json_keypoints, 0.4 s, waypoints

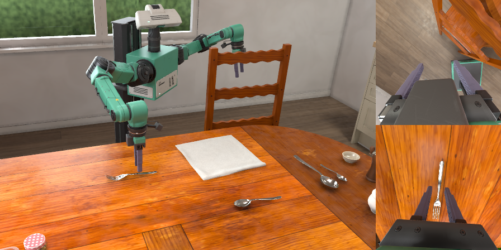R 301 -565 787, 0 0 -100, 70 -71 0, 32. L 404 329 917, 17 5 -98, 0 -100 -5, 80. Camera 937 -1568 1552, -36 82 -45, 91 42 4
{"right": {"points": [301.3, -565.1, 906.5, 283.0, -546.6, 786.5, 319.5, -583.6, 786.5]}, "left": {"points": [383.6, 323.5, 1034.8, 403.8, 279.1, 914.3, 403.3, 379.0, 919.0]}}

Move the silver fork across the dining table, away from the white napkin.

{"right": {"points": [304.4, -566.2, 881.0, 287.1, -549.3, 761.1, 321.2, -583.2, 761.0]}, "left": {"points": [383.8, 324.6, 1034.7, 403.7, 279.2, 914.5, 403.9, 379.1, 918.4]}}
